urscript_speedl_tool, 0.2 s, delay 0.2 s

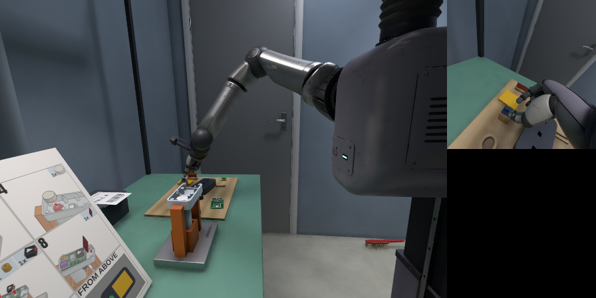R -152 256 789, -49 87 9, 18 0 98, 10, tips 12 23 105, 13 55 106, 5 36 62, -8 34 55. Base. Camera 329, -1 21 98, 100 4 0

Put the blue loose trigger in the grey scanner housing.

speedl(in_tool([0.000, -0.001, 0.017, 0.00, 0.00, 0.00]), a=5)
rq_move(224)
set_thumb([0.000, 0.000, 0.000])
set_index([0.000, 0.000, 0.000])
set_middle([0.000, 0.000, 0.000])
set_ring([0.000, 0.000, 0.000])
set_base([0.000, 0.000, 0.00])
